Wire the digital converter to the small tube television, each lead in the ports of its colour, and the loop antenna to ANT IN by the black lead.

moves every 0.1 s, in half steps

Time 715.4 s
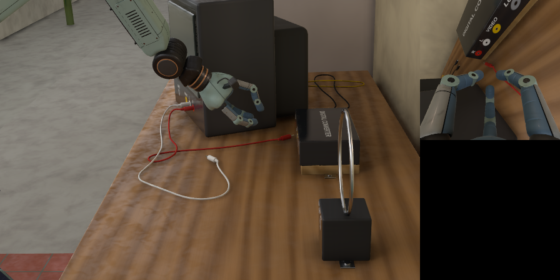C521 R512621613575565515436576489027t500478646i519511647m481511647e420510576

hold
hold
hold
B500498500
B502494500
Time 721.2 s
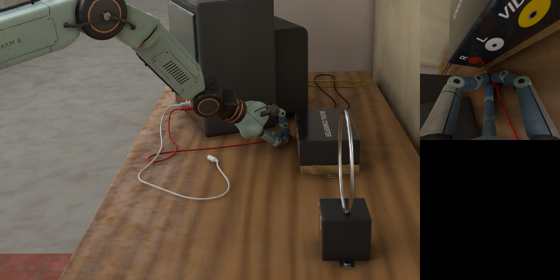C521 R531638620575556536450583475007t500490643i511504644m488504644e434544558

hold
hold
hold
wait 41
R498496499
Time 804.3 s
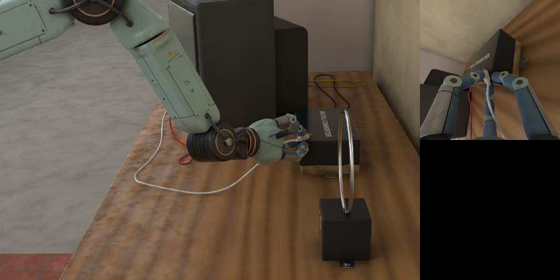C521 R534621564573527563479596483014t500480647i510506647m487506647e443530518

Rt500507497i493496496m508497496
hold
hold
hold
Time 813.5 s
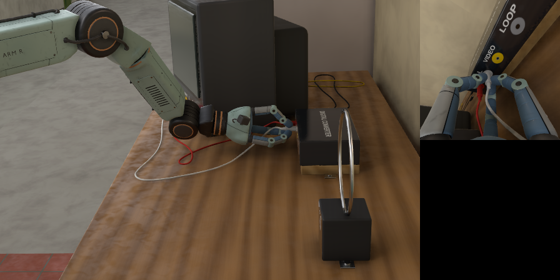C521 R532629606599516499484599507004t500486644i505506644m494507644e430554566

R518500498512500499500
R510500498500500500500
R501498498490500502500
R500498498488500503500
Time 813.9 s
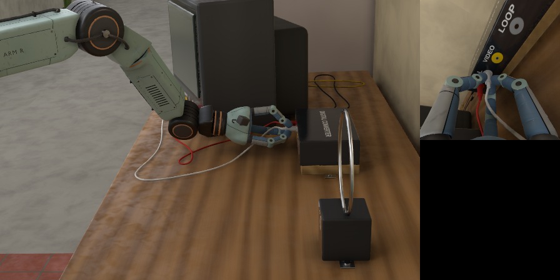C521 R532629606599516499484599505005t500486645i505506644m494507645e430553566

R498500499490500500500t500514493i484488488m516488488
R498500499t500505498i494496497m506496497
R498500500498502500500t500499500i501501500m500501500
Rt500497500i503502500m498502500
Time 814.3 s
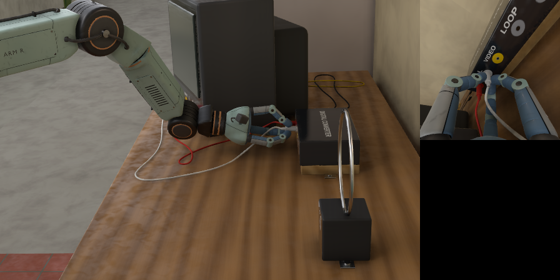C521 R531629606599516498484599501008t500484645i506507645m492508646e430553567

R500500500t500496499i504502499m497502499
hold
Rt500499500i503501500m496501500
Rt500500501i507502502m494502501
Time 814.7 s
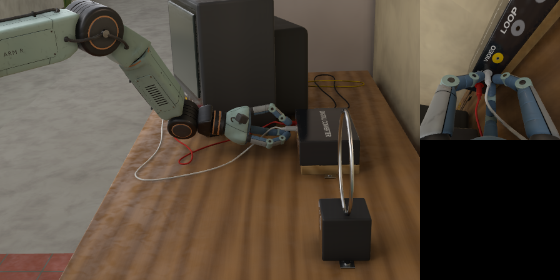C521 R531629606599516498484599501015t500481645i510509644m489509645e430553567

Rt500499501i507502502m493501501
Rt500499501i507502502m494501501
Rt500498501
hold
Rm499500501
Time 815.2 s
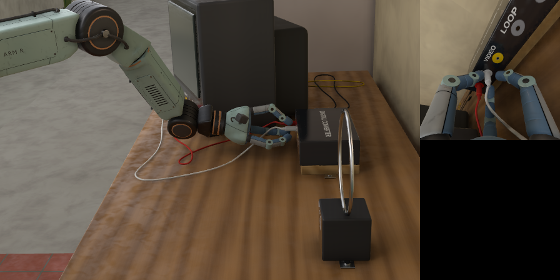C521 R531629606599516498484599501025t500479646i517511646m483510646e430553567

R498496500t500496501i505502501m496502501
R492482500i504502500
R485466499
R477454497503502505500
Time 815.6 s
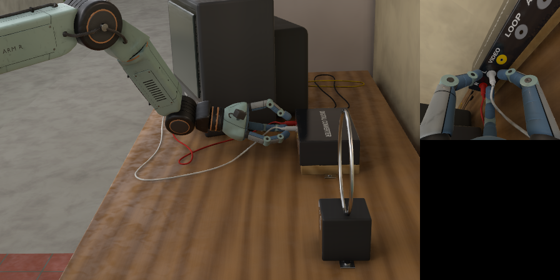C521 R530626606599516498484599501032t500476647i521512646m479512647e429549567

R470446495509506510500
R464454488514510517500
R460466481520514524500
R458474479523516527500
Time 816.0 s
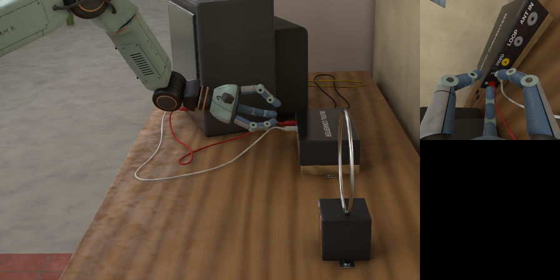C521 R522617603596528494473595512033t500476647i521513646m479512647e425532565

R454476480525516527500
R451480483525516527500
R451482483525518527500
R448482481526518525500
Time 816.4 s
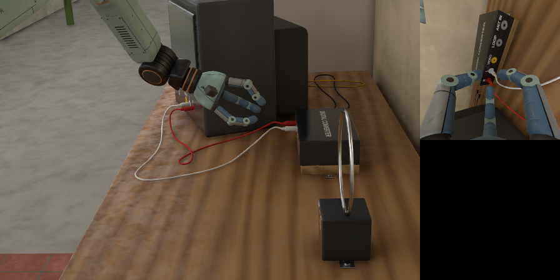C521 R512613599587548490458584533033t500476647i521513646m479512647e420517561

R448482481528518522500
R449484483527520520500
R451484483527522520500
R455484482527522518500
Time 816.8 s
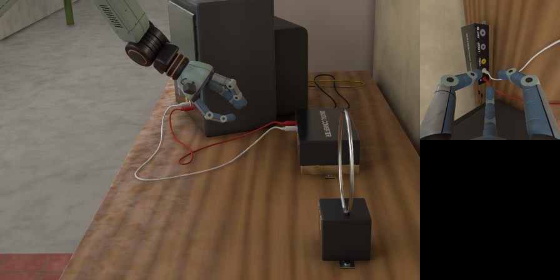C521 R500609595577562490453568556033t500476647i521513646m479512647e415506556

R457484482526522516500
R459486483526524516500
R459486483528526514500
R463486482526526512500
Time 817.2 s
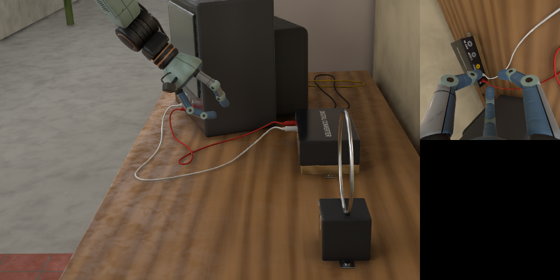C521 R491606592568572491458549576033t500476647i521513646m479512647e410497551

R465486484526526512500
R467486483526528512500
R467488483525528510500
R469488483525528510500
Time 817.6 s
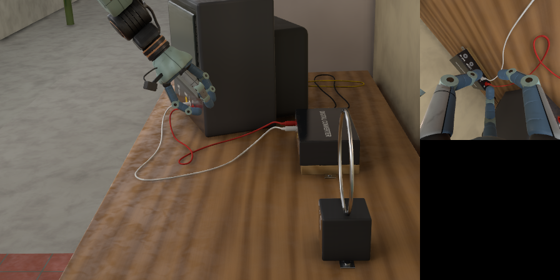C521 R484604588561579492469532590033t500476647i521513646m479512647e406491546

R470488485523530511500
R472488484523530509500
R474488486522530507500
R476490485522530507500
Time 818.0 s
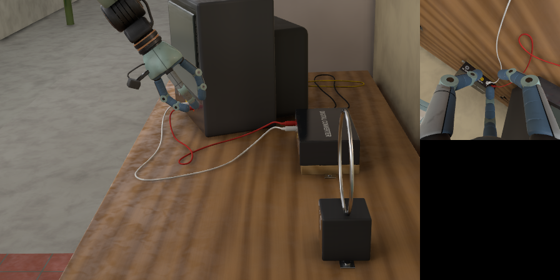C521 R477601585554584495492512599033t500476647i521513646m479512647e402487541

R478490485521532509500
R478490485521532509500
R478490485520532508500
R480490486520532508500
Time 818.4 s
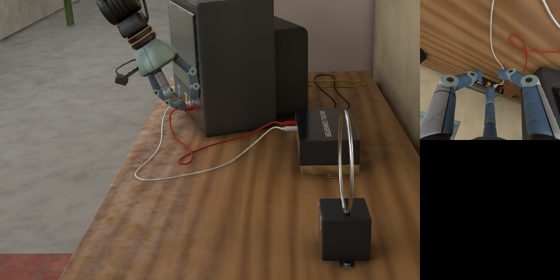C521 R472599582548588496512498599033t500476647i521513646m479512647e399484537

R480490486520534508500
R482492486520534506500
R483492488518532506500
R483490488518534506500
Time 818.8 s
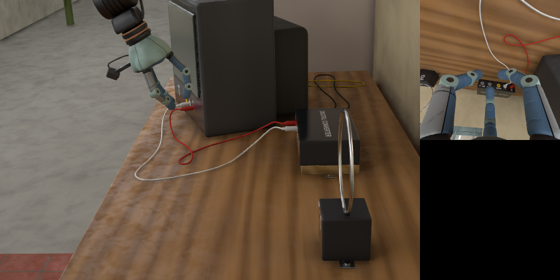C521 R468597579543590498539483590033t500476647i521513646m479512647e397481533

R485490487518534506500
R487492487518534508500
R487492487518534508500
R487492487516534507500
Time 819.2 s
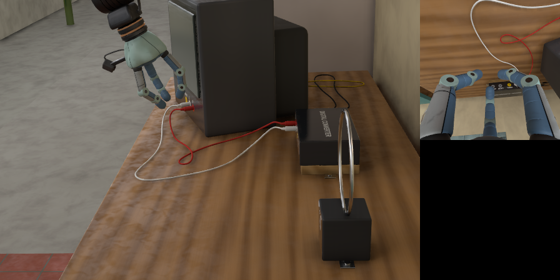C521 R464595576538593500562474574033t500476647i521513646m479512647e394479530

R485492487516534507500
R487492489516534507500
R487494489516536507500
R489494488514536507500
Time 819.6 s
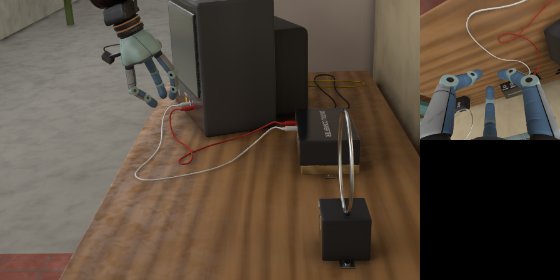C521 R461593573534594502580470552033t500476647i521513646m479512647e392477527

R489492490514534507500
R489492490514534507500
R489492490514534507500
R492494492512530505500
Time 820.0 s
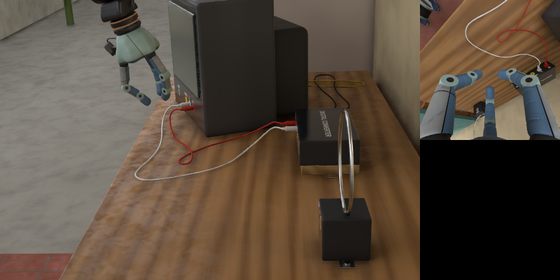C521 R459592571529595504592470526033t500476647i521513646m479512647e390476524

R494496493509522504500
R497498497505512503500
hold
hold
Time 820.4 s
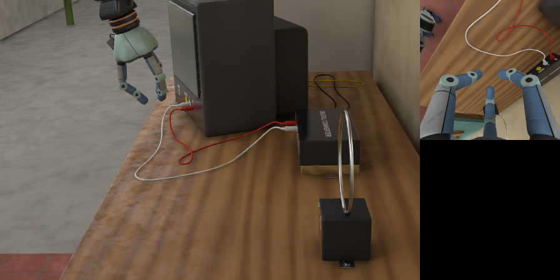C521 R458591570528596505595472515033t500476647i521513646m479512647e389475523

hold
B500501500
B499503500
B499505500
B499507500
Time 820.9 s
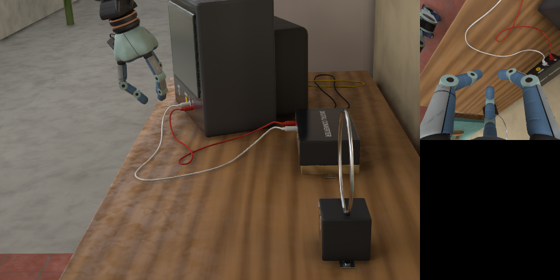C521 R458591571528596505595472515033t500476647i521513646m479512647e389475524

B498509500
B498511500
B497512500
B497514500
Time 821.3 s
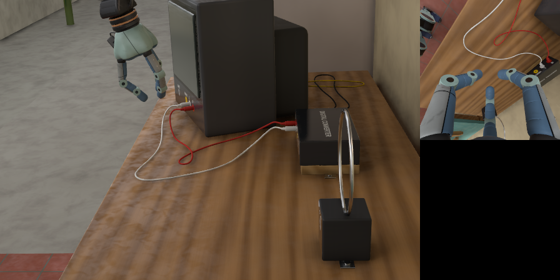C521 R457591576528596505595472515033t500476647i521513646m479512647e388475529

B497516499
B497518499
B496519500
B495521500
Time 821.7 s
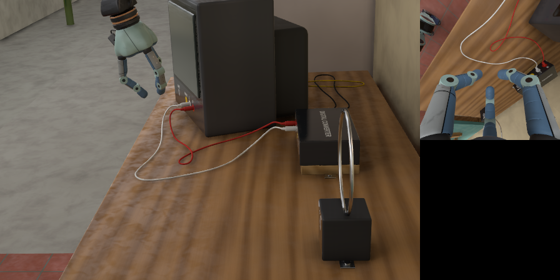C521 R456591583528596505595472515033t500476647i521513646m479512647e387475537

B495523500
B495525500
B495526500
B494528499
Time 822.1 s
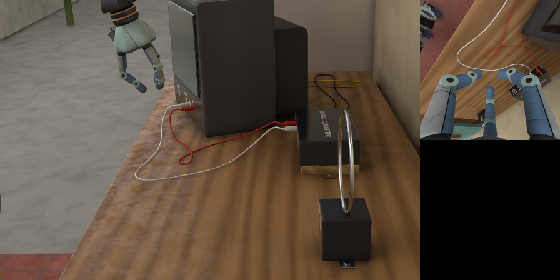C521 R455591594528596505595472515033t500476647i521513646m479512647e386475547

B494529499
B494530500
B494531500
B493533500
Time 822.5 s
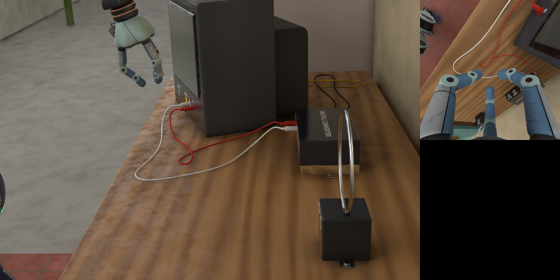C521 R453591607528596505595472515033t500476647i521513646m479512647e384475560

B493534499
B493535499
B493536499
B492537500
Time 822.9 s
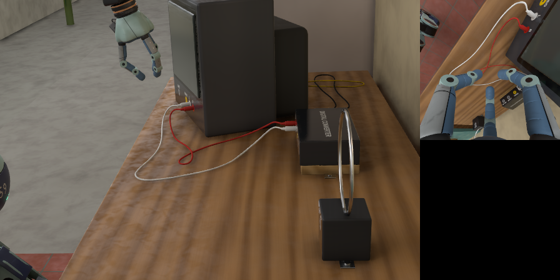C521 R451591622528596505595472514033t500476647i521513646m479512647e382475575

B492538500
B492539500
B492539499
B492540499
